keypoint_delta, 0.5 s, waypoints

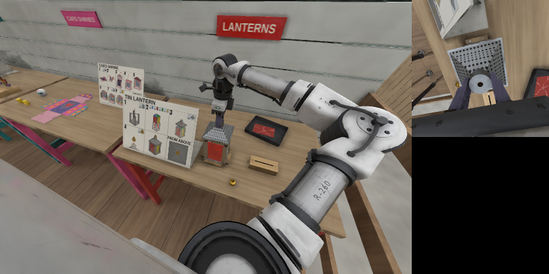R 60 376 465, 0 100 0, 33 0 94, 37. Base. Camera 1406, 0 71 70, 100 0 0

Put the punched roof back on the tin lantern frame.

R503519500499500511492501491 B500500500
